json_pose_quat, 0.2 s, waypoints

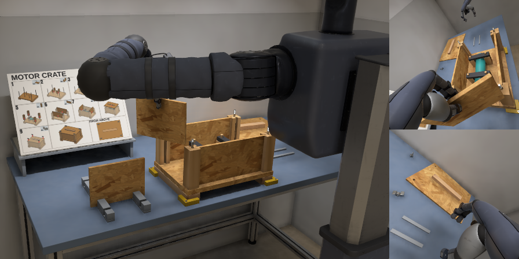R 603 -439 200, 0 0 -100, 100 -1 0, 63, tips 15 8 124, 24 85 125, 6 85 125, -10 40 66, -21 39 59. L 509 234 326, 0 -5 -100, -54 84 -4, 5, tips 14 -37 125, 21 -57 126, 4 -57 127, -10 -40 66, -22 -39 60. Base. Camera -695 807 737, 81 -47 -35, -49 -87 4
{"right": {"position": [0.603, -0.439, 0.200], "rotation": [0.001, 0.712, 0.702, -0.001], "gripper": 0.063, "thumb": [0.015, 0.008, 0.124], "index": [0.024, 0.085, 0.125], "middle": [0.006, 0.085, 0.125], "ring": [-0.010, 0.040, 0.066], "little": [-0.021, 0.039, 0.059]}, "left": {"position": [0.509, 0.234, 0.326], "rotation": [0.008, 0.282, -0.959, 0.024], "gripper": 0.005, "thumb": [0.014, -0.037, 0.125], "index": [0.021, -0.057, 0.126], "middle": [0.004, -0.057, 0.127], "ring": [-0.010, -0.040, 0.066], "little": [-0.022, -0.039, 0.060]}, "base": [0.000, 0.000, 0.000]}

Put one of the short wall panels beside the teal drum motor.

{"right": {"index": [0.024, 0.085, 0.126], "ring": [-0.010, 0.040, 0.065]}, "left": {"position": [0.523, 0.200, 0.343], "rotation": [0.005, 0.170, -0.985, 0.033], "gripper": 0.000, "thumb": [0.014, -0.047, 0.122], "index": [0.020, -0.052, 0.125], "middle": [0.004, -0.053, 0.125]}}
